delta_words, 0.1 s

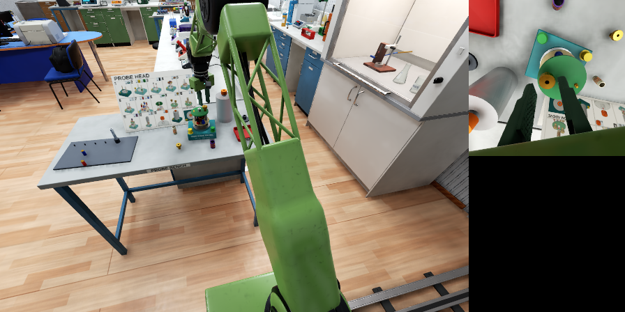R -151 499 910, 0 100 0, -74 0 -68, 33. Base. Camera 679, 0 69 73, 100 0 0

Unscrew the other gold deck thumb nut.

R down 5 B500500500
